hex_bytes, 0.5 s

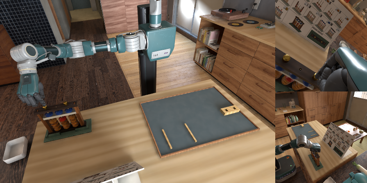R -437 442 476, 1 100 -4, 23 -4 -97, 0, tips 21 43 80, 18 45 123, 6 43 74, -10 40 67, -22 39 60. Base. Camera 1444, -4 64 77, 100 6 0

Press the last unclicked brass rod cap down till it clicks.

7F280C75D800800800FFF80080080080181880A800800800800800800800800800800800800
